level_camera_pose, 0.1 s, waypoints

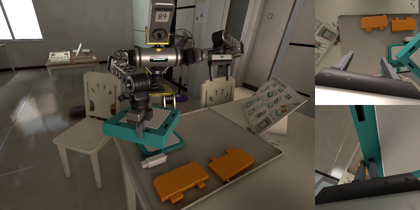R -58 387 507, 1 100 1, 33 -1 94, 13. L 330 257 810, 7 93 -37, -98 0 -18, 80. Base. Camera 1335, 1 46 89, 100 -2 0
R486597377501600501533499594013 L582564453507593463402500482080 B500500500

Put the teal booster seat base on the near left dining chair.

R485596378501600504533496594000 L583564453508592462402500482080 B500500350
